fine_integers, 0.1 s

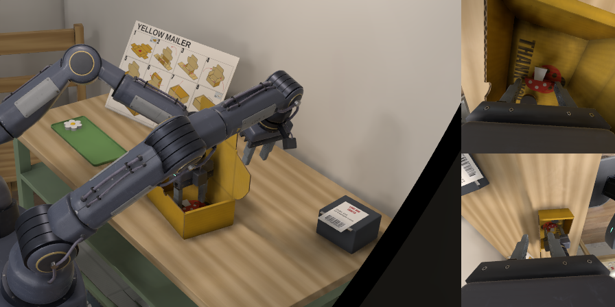R 596 -222 244, 3 34 -94, -100 10 0, 40. L 540 -47 30, -1 0 -100, 100 4 -1, 67. Base. Camera -441 -1342 1161, 56 65 -51, 78 -62 7
59629,-22163,24374,-19240,21245,3394,4010,54026,-4658,3038,-21702,-22675,79,6738,0,0,0

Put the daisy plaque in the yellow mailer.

59572,-22149,24425,-19244,21247,3374,4010,53785,-4362,8668,-21715,-22683,72,6738,-16,-15,-6
